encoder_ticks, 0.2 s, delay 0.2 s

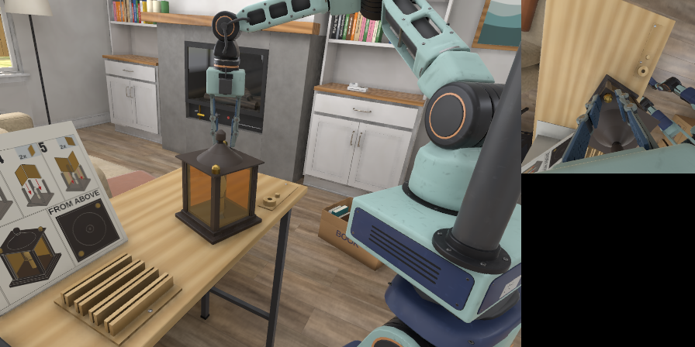R joints 18 54 64 88 130 -71 81, 546 189 1006, 0 -1 -100, -46 -89 0, 34. Torso joints 405. Base. Camera -228 571 1277, 77 -51 -39, -52 -85 8
2255,2657,2771,3045,3524,1243,2973,34,405,0,0,2048

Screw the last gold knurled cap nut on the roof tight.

2267,2619,2795,3044,3545,1217,2956,34,405,0,0,2048
